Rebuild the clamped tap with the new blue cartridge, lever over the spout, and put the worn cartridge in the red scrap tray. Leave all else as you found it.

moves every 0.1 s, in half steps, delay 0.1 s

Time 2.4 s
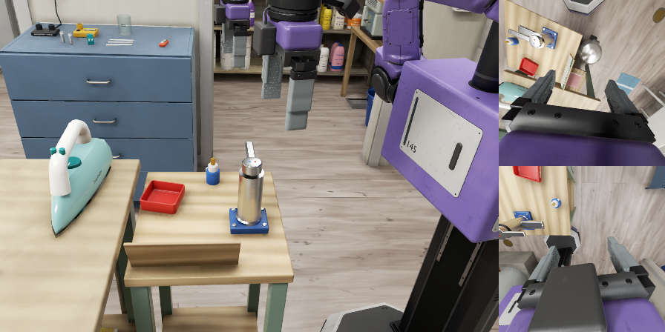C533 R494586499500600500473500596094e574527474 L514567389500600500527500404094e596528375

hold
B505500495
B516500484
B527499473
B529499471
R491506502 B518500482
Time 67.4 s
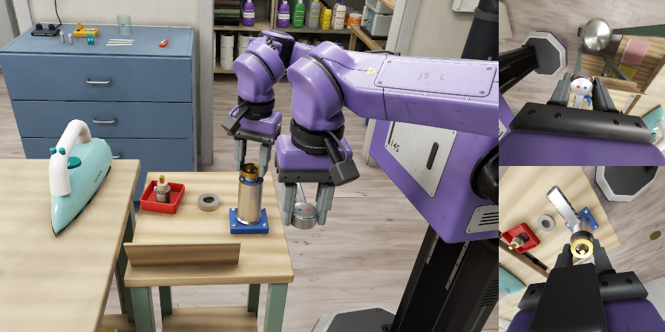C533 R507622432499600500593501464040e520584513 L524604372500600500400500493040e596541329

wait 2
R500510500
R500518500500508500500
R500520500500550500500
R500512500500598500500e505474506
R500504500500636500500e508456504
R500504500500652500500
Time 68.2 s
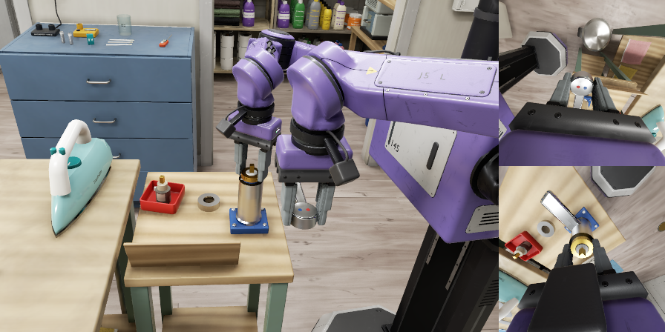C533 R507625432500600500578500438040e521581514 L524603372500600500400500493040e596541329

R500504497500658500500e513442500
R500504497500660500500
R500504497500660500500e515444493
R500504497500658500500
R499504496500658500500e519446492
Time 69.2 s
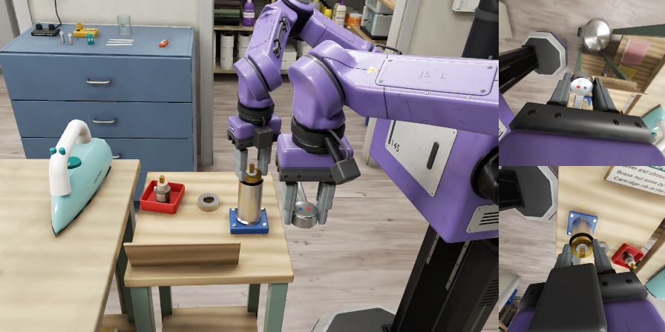C533 R507625432500600500403500477040e529557512 L525603372500600500400500493040e596541329

R495502497500658500500
R495502497500658500500e538442473
R495502497500660500500
R495502497500660500500e541446468
R494502500500660500500
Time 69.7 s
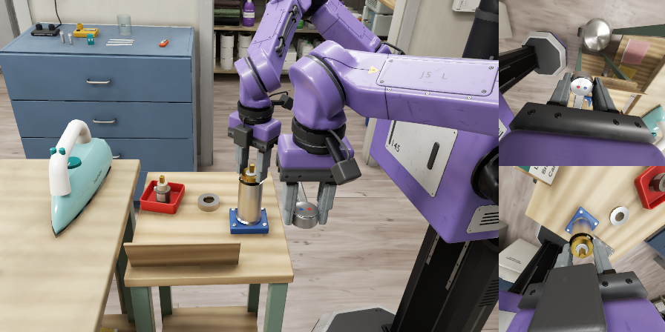C533 R507625432500600500437500577040e537545506 L525603372500600500400500493040e596541329

R494502500498660501500
R494502500498660501500e554448452
R494502500500648503500
hold
R494502500501528502512
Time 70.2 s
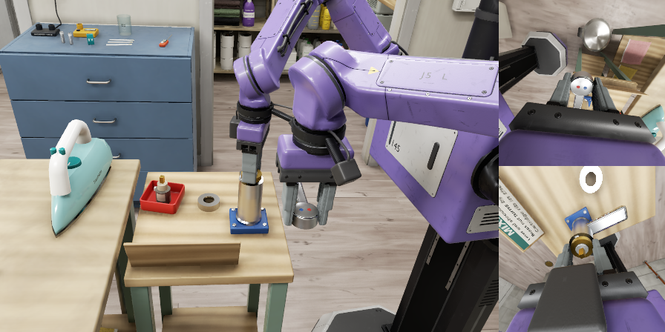C533 R507625432501600500531500595040e545536498 L525603372500600500400500493040e596541329

R494502500500450500500e480516520
R497502500500394500500
R501502502498362501500e450546550
R503500500498350501500
R503500500498346501500e449556545
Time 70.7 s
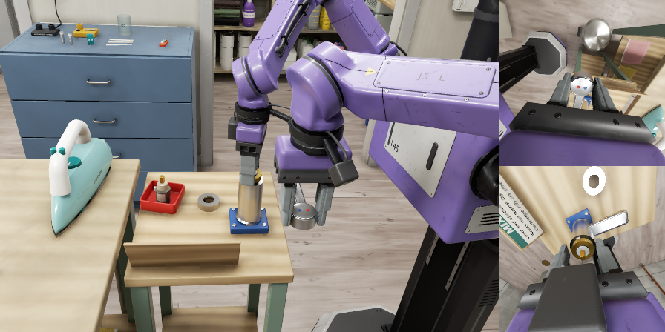C533 R506625432500600500495500600052e540540503 L524604372500600500400500493040e596541329

R500500500500346500500
R500500500500346500500e453560534
R500500500500346500500
R500500500500346500500e461562525
R500500500500344500500
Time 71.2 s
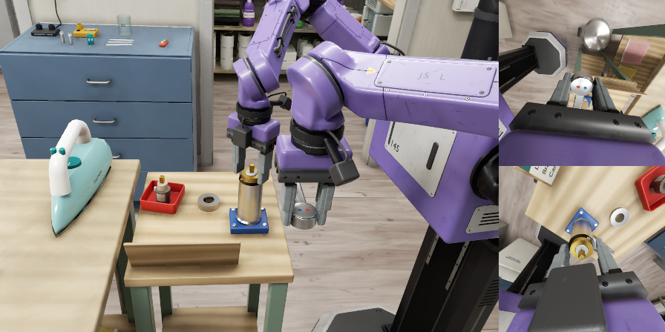C533 R507625432501600500409501541052e531552510 L524604372500600500400500493040e596541329

R500500500500346500500e469562519
R500500500500346500500
R503502500500346500500e472560513
R503502500500346500500
R503502500500344500500e476560509
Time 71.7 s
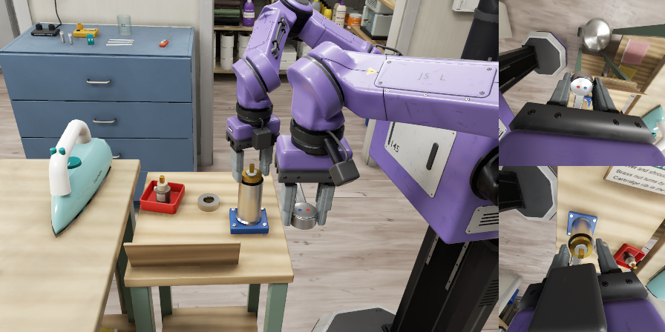C533 R507625432501600500421501438052e526564513 L524603372500600500400500493040e596541329

R500500500500346500500
R500500500500346500500e481560505
R500500500500346500500
R502500499500346500500e484560500
R500500500500344500500
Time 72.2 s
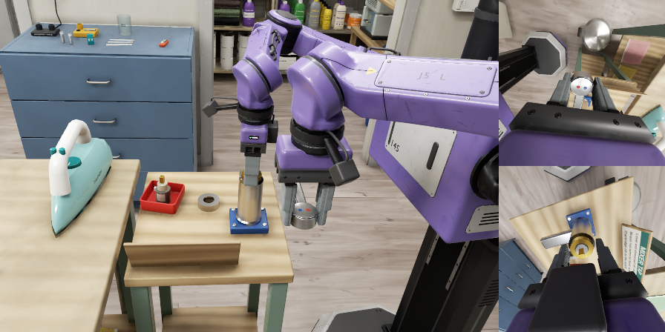C533 R507625432500600501519501402052e522576514 L524604372500600500400500493040e596541329

R500500500500346500500e488562495
R500500500499356498500
hold
R500500500500474500460
R502500499500552500460
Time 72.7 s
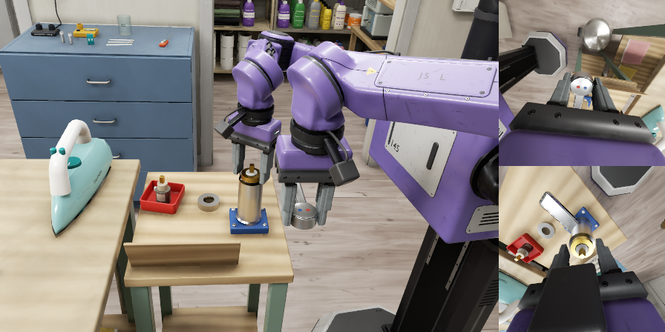C533 R507625432500600500590500457052e520585513 L524604372500600500400500493040e596541329

R500500500501608502460e507460505
R500500500500642500500
R502500499500654500500e511446501
R502500499500658500500
R502500499500658500500e516442500
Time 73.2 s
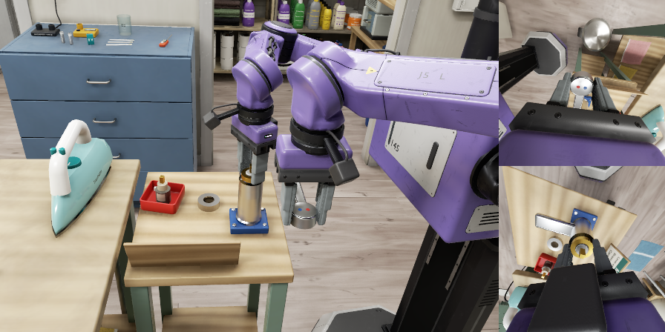C533 R507625432500600500544500410041e521577514 L524604372500600500400500493040e596541329

R502500499500660500500
R502500499500660500500e519442495
R502500499500660500500
R502500499500658500500e522444489
R503500497500658500500
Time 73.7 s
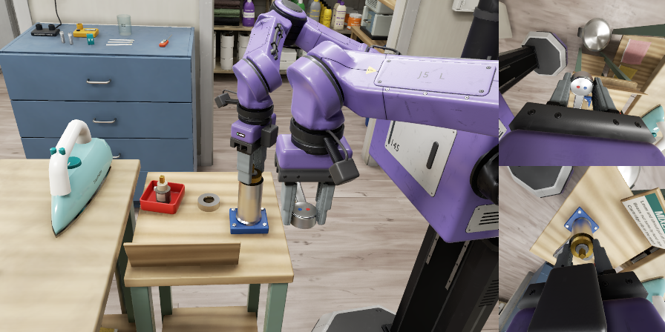C533 R507625432500600500429500429041e526563513 L524604372500600500400500493040e596541329

R502500496502658499500e527444482
R502500496500658500500
R500500497500658500500e532444479
R500500497500658500500
R500500497500660500500e538442471
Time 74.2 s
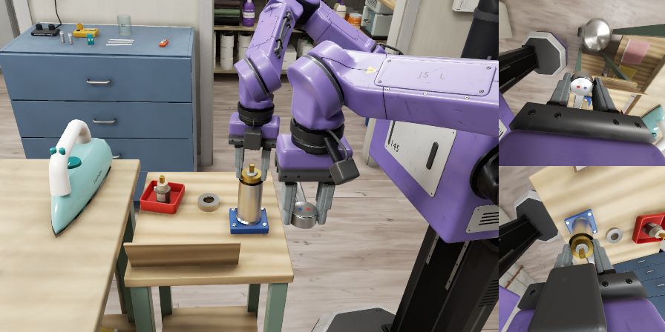C533 R507626432500600500405500532041e532551510 L524603372500600500400500493040e596541329

R499500496500660500500
R499500496500660500500e544444463
R497500497500658500500
R497500497500658500500
R499500498500658500500e554450449
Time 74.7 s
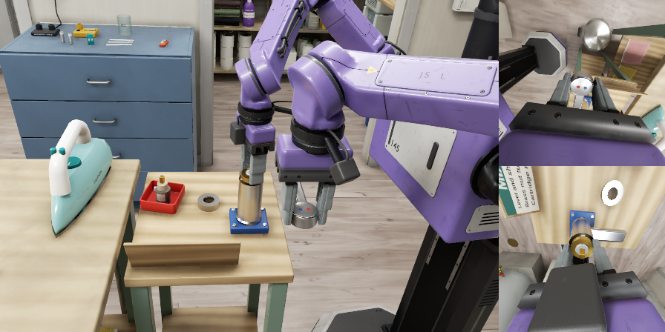C533 R507626432500600500488500599041e542539501 L524603372500600500400500493040e596541329

R499500498500650500500
R499500498500610500500
hold
hold
R497500500
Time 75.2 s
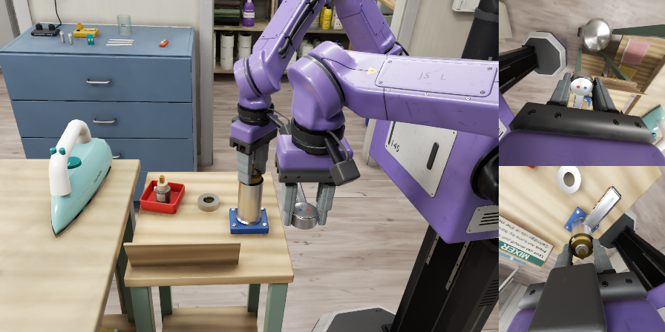C533 R507626432500600500564500577041e549533494 L524604372500600500400500493040e596541329

hold
R497500500501500502500
hold
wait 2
R497500500500484500500
R497500500500466500512e483510517
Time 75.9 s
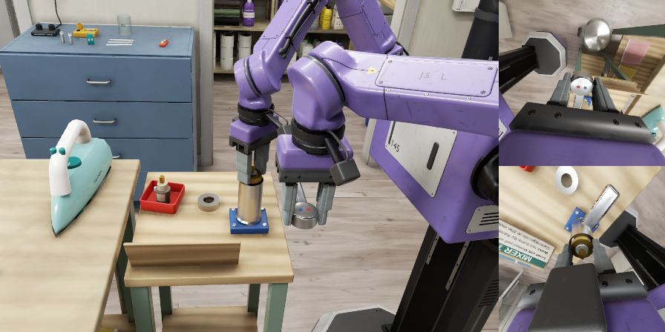C533 R507626432500600500565500576041e549533494 L524603372500600500400500493040e596541329

R499500498500424500500
R499500498500384500500e455536543
R499500498498354501500
R499500498500342500500e444554552
R500500500500340500500
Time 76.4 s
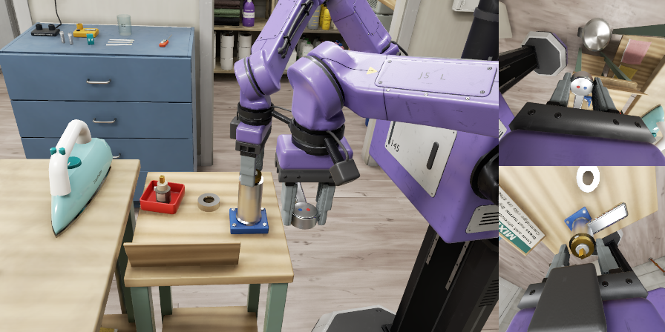C533 R507626432500600500505500600053e541540502 L524604372500600500400500493040e596541329

R500500503500342500500e450560543
R500500503500342500500
R498500501500342500500e456562535
R500500500500342500500
R500500500500342500500e462564524
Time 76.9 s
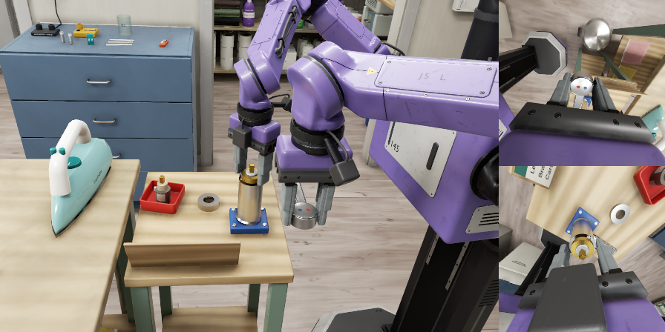C533 R507626432500600500412500548053e532552510 L524603372500600500400500493040e596541329

R500500500500342500500
R500500500500342500500e470562517
R500500500500342500500
R500502500500342500500e473562512
R500502500500342500500
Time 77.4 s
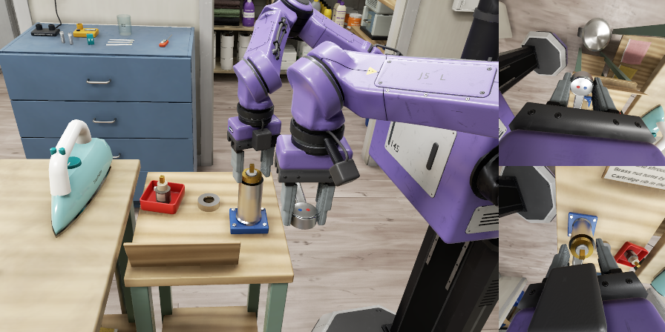C533 R507626432500600500419500442053e526564513 L524604372500600500400500493040e596541329

R500500500500342500500e478562508
R500500500500342500500
R500500500500342500500e483562504
R500500500500342500500
R500500500500342500500e486562499
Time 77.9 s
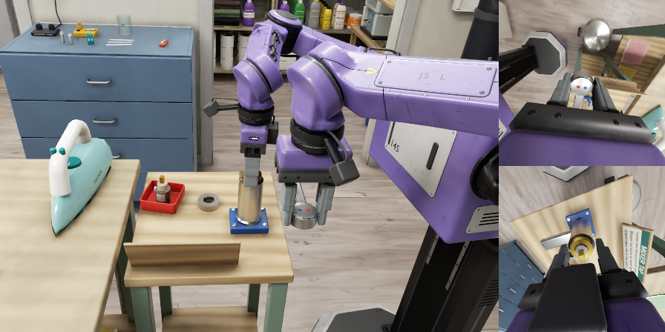C533 R507626432500600500517501401053e522576514 L524604372500600500400500493040e596541329

R500500500500342500500
R500500500500352500500e490558498
R500500500500404500500
R500500500500472500460
R500500500500552500460
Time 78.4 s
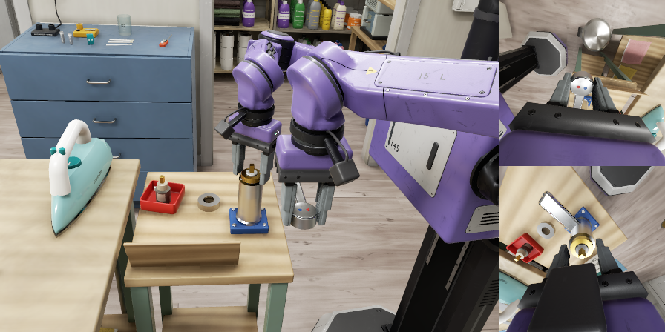C533 R507626432499600500590500457050e520585513 L524604372500600500400500493040e596541329

R501500502500608500460e507460505
R501500502500642500500
R503500500500656500500e511448504
R503500500500660500500
R503500500500660500500
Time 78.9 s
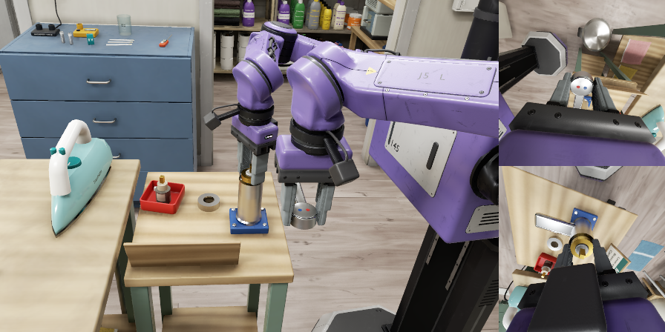C533 R507626432499600500533500406041e522576514 L524604372500600500400500493040e596541329

R502500499500658500500e517440496
R503500497500658500500
R503500497499658498500e520444493
R503500497499660498500
R503500497499660498500e524444488
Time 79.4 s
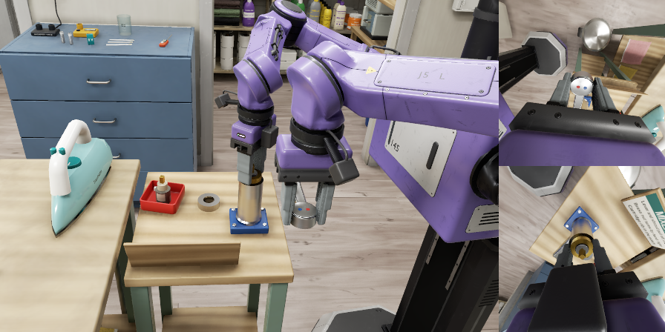C533 R507626432500600500430500429040e526563513 L524604372500600500400500493040e596541329

R502500496500660500500
R502500496500658500500e529444481
R500500497500658500500
R500500497500658500500e535442476
R500500497500660500500
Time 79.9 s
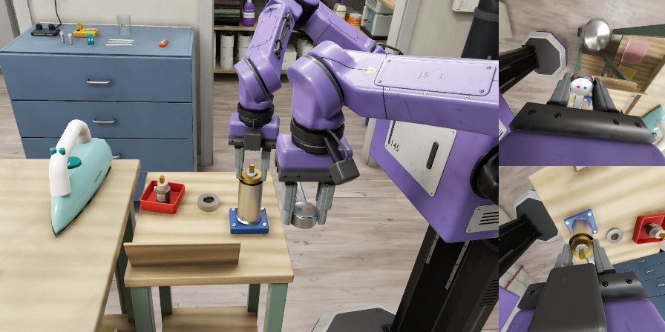C533 R507626432500600500402500521040e531554511 L524604372500600500400500493040e596541329

R499500496500660500500e541442468
R499500496500660500500
R499500496500660500500e548446457
R497500497500658500500
R499500498500658500500e554450449
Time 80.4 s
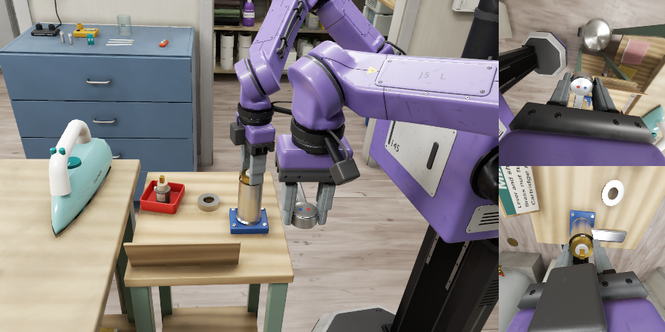C533 R507626432501600500488500599040e541540502 L524603372500600500400500493040e596541329

R499500498501648502500
hold
R497500500501530502512
R499500498501450502500e477516519
R499500498500392500500
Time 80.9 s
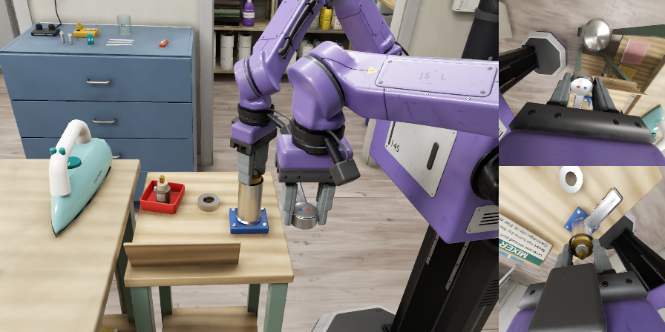C533 R507626432500600499556500583052e547534496 L524604372500600500400500493040e596541329

R500500500500356500500
R498500501500344500500e448552549
R498500501500342500500
R500500500500342500500e450560543
R500500500500342500500
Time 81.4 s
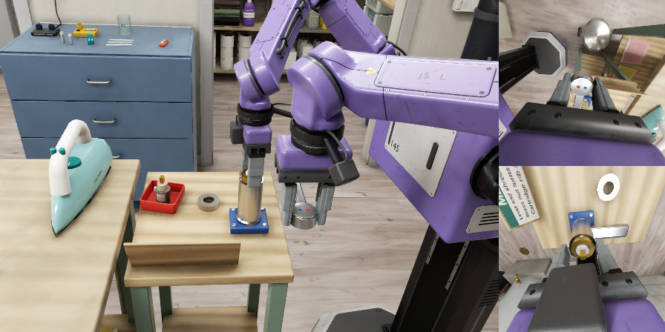C533 R507626432500600500472500596052e539542504 L524604372500600500400500493040e596541329

R500500500500342500500e457562533
R501500502500342500500
R500500500500342500500e464564525
R500500500500342500500
R500502500500342500500e469562519
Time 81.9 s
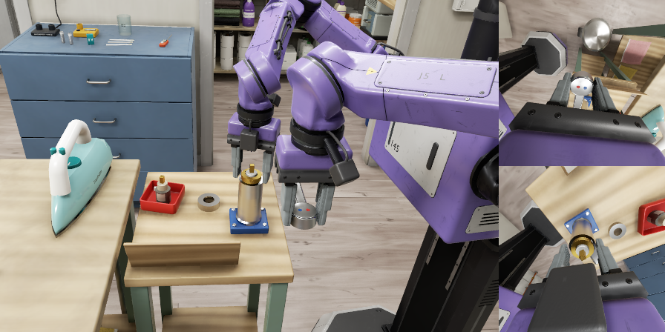C533 R507626432500600500400500505052e529557511 L524604372500600500400500493040e596541329

R498500501500342500500
R501500502500342500500e475562513
R500500500500342500500
R500500500500342500500e480562507
R500500500500342500500
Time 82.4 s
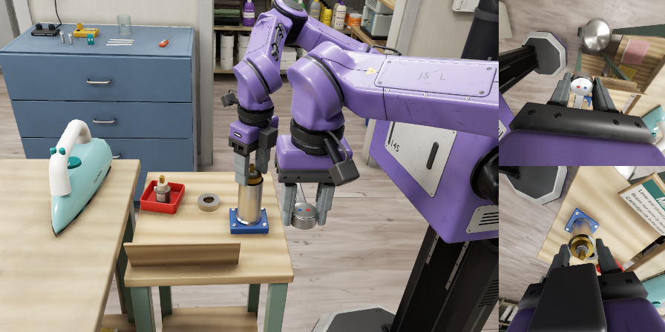C533 R507626432500600501452500412052e524569514 L524604372500600500400500493040e596541329

R500500500500342500500e483562504
R500500500500342500500
R500502500500342500500e486562499
R500502500500342500500
R500502500500350500500e490558495
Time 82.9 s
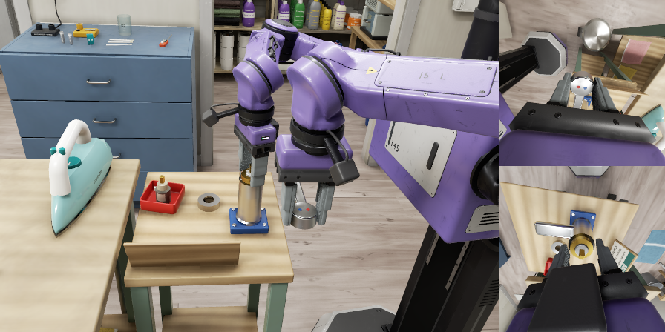C533 R507626432500600500558501419052e521581514 L524604372500600500400500493040e596541329

R500500500500392500500
R500500500500440500500
hold
hold
hold
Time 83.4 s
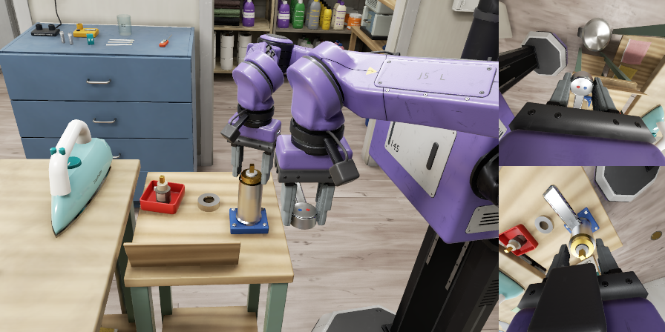C533 R507626432499600500594501465052e520586513 L524604372500600500400500493040e596541329

hold
R500500500500514500460
R500500500500532500460
R501500502500568500460e503476500
R501500502500602500490
R501500502500626500490e507458502
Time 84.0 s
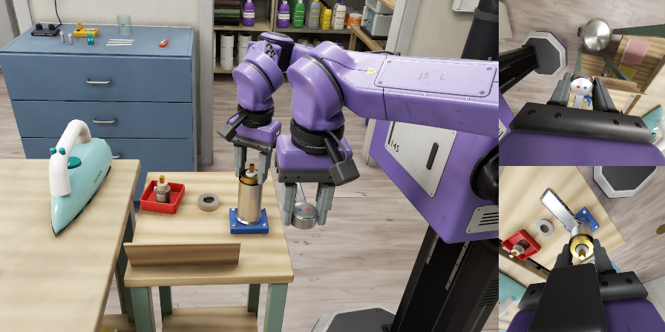C533 R507626432500600500584500445041e520583514 L524604372500600500400500493040e596541329

R503500500500636500490
R503500500500638500500
R503500500500640500500e513446500
R503500500500640500500
R502500499500640500500e516448497
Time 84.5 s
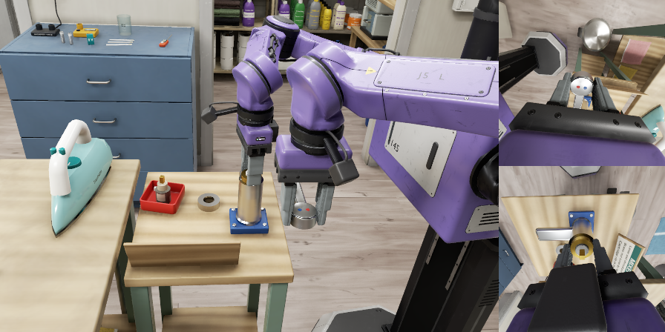C533 R507626432500600500514500401041e522574514 L524604372500600500400500493040e596541329

R503500497500640500500
R503500497500640500500e518452493
R503500497500640500500
R503500497500638500500e519452492
R502500496500638500500
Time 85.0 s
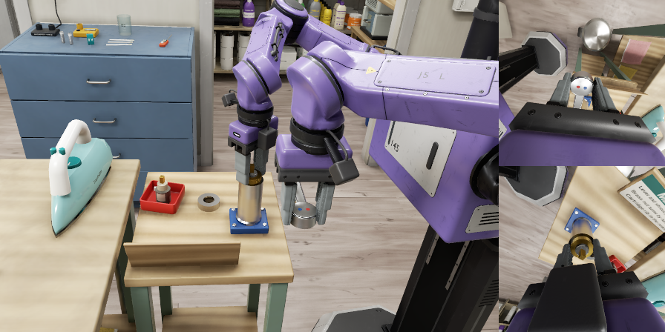C533 R507626432500600500418500442041e527562513 L524604372500600500400500493040e596541329

R502500496500640500500e524450485
R502500496500640500500
R502500496500640500500e529450481
R499500496500640500500
R499500496500640500500e533448474
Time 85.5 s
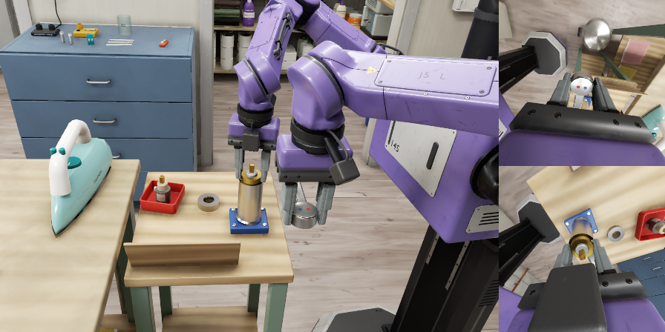C533 R507626432500600500407500536041e532551510 L524603372500600500400500493040e596541329

R499500496500640500500
R499500496500636500500e537450469
R497500497500620500500
R497498497500600500500
R497498497500586500500e526470475
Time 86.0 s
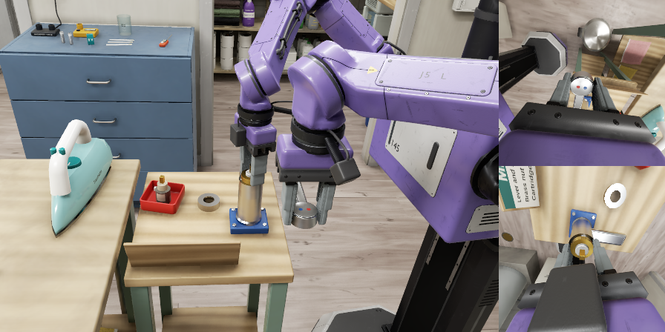C533 R507626432501600500473501596041e539542504 L524603372500600500400500493040e596541329

R497498497501578502500
R497498497501578502500
R496498498501576502500e528476474
R496498498501578502500
R502500499500478500500
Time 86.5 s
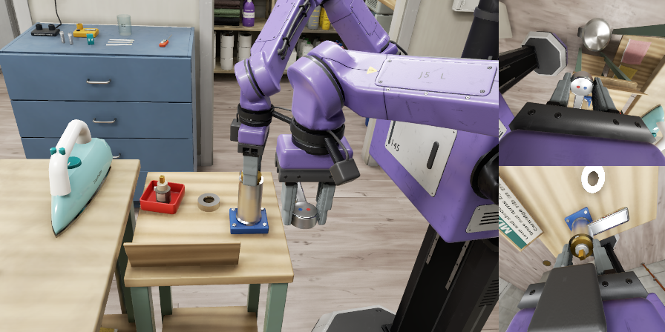C533 R507626432500600500528500596042e544537499 L524604372500600500400500493040e596541329

hold
R504500499499446498500
hold
R504500499
R506500498499514498500
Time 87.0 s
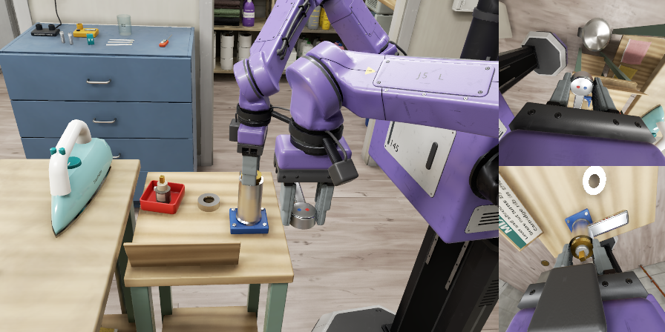C533 R507626432500600500515500599041e543538500 L524604372500600500400500493040e596541329

R506500498499544498500e511488488
R507498496499556498500
R507498496499544498500
R505498496
hold
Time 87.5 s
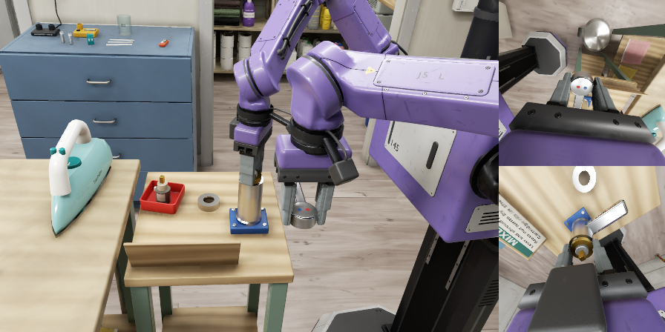C533 R507626432500600500538500592040e545536498 L524604372500600500400500493040e596541329

hold
hold
R505498496500516500500
R505498496500528500500
R505498496500528500500
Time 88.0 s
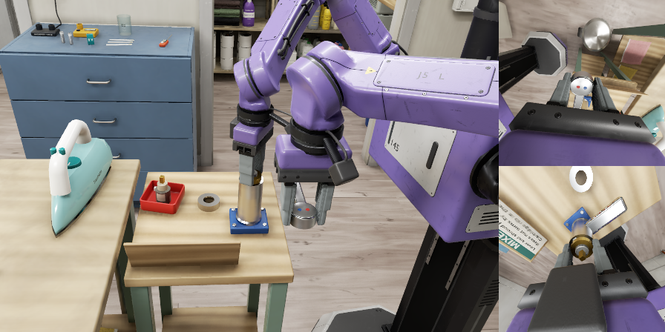C533 R507626432500600500544500590040e546535497 L524604372500600500400500493040e596541329

hold
hold
R503498497499506498500
hold
hold
R503498497499504498520
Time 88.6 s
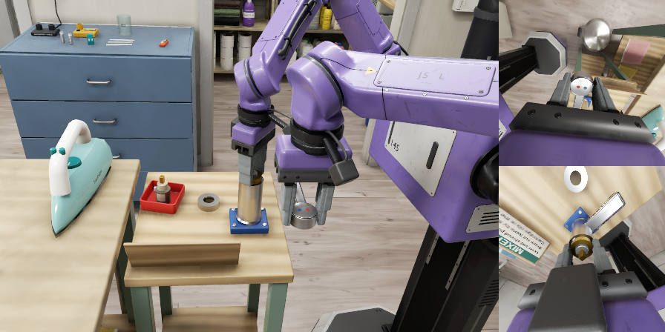C533 R507626432500600500550500587040e547534496 L524604372500600500400500493040e596541329

hold
hold
hold
R500488500
R500464500500498500500
R494450502500494500500e508494519
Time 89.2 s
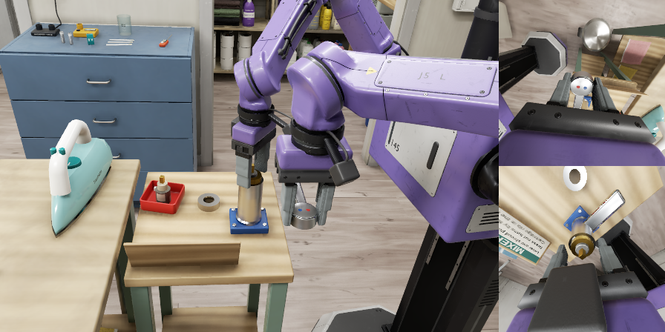C533 R507626432501600499551500586060e547534496 L524604372500600500400500493040e596541329

R483450511500486500500
R465478524500472500503
R443514538500454500500
R423548549500436500504
R414568557500420500500e431570545
